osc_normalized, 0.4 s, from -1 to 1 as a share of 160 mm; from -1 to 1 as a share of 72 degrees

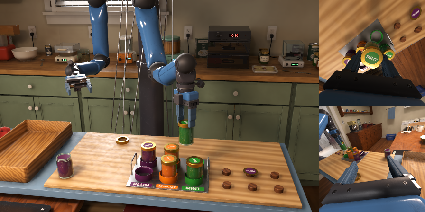R 428 158 246, 33 93 -17, 94 -33 0, 86. L 271 697 213, 4 7 -100, 12 99 7, 59. Base. Camera 1114 1539 731, -60 -71 -36, -76 65 -2

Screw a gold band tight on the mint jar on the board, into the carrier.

[0.000, 0.000, 0.000, 0.000, 0.000, 0.000, -0.83, -0.103, 0.216, -0.321, -0.061, 0.022, 0.196, -0.06, 0.000, 0.000, 0.000]
